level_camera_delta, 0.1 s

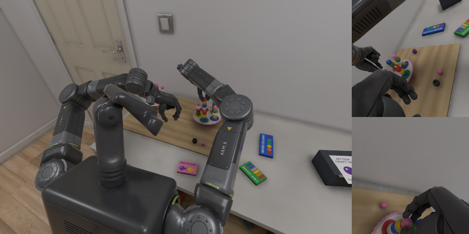R 116 520 766, 0 100 0, 83 0 55, 14, tips 15 33 125, 24 62 126, 6 61 125, -10 41 60, -22 41 55. L -55 483 578, 0 100 0, -93 0 -37, 25, tips 15 -27 125, 24 -66 126, 6 -66 125, -10 -40 66, -21 -39 60. Base. Camera 1403, -4 64 77, 100 7 0

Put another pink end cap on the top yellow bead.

R501487501500500500506t500497500i500502499m500504500r500500500l500500500 L500500500500500500501t500500499i500500500m500500500r500500499l500500500 B500500500
